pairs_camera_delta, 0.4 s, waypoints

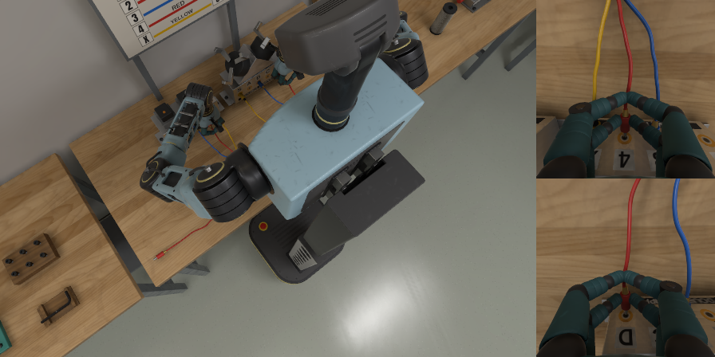R 66 -385 1263, -1 28 96, -80 57 -17, 0, tips 18 -7 126, 19 3 126, -19 11 129, -19 -12 128. L -208 -187 1202, 0 30 95, -78 60 -19, 0, tips 19 7 126, 19 -4 126, -19 -12 129, -19 11 128. Base. Camera 1147, -1 -30 -95

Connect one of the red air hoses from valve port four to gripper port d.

R: position x=-9 y=-13 z=+3 rotation rx=+0.2 ry=-0.1 rz=+0.0 thumb thumb_x=+0 thumb_y=+25 thumb_z=-18 index index_x=+0 index_y=-35 index_z=-33 middle middle_x=+0 middle_y=-44 middle_z=-40 ring ring_x=+0 ring_y=+43 ring_z=-39 | L: position x=-9 y=-13 z=+3 rotation rx=-0.1 ry=-0.1 rz=-0.2 thumb thumb_x=+0 thumb_y=-25 thumb_z=-17 index index_x=+0 index_y=+36 index_z=-33 middle middle_x=+0 middle_y=+44 middle_z=-38 ring ring_x=+0 ring_y=-44 ring_z=-39 | base forward=+0 left=+0 turn_left=+0.0
